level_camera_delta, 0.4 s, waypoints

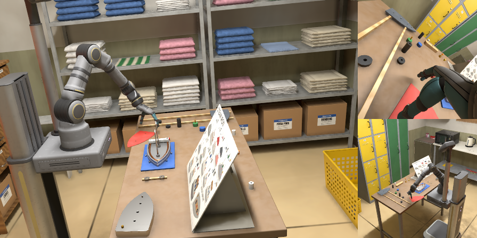R -218 681 1719, -6 100 3, 90 7 -44, 81, tips 13 -11 103, 18 89 104, 3 90 105. Base. Camera 728, -3 36 93, 100 9 0

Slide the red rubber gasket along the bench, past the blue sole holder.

R498531500500499500500t500501501i500500500m500500500 B500500500
